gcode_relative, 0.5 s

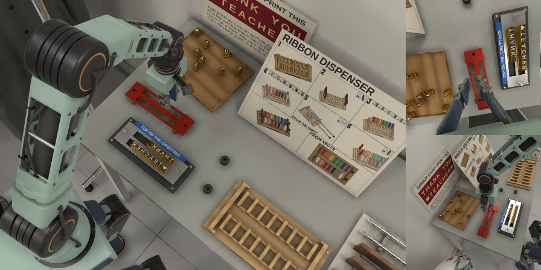R 448 185 83, 0 0 -100, -95 -33 0, 22. Camera 171 -299 1129, 25 30 -92, 81 -59 3

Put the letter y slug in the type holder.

G91 G1 X122.1 Y55.8 Z1.0 A-0.2 B-0.2 C3.9 S22.3
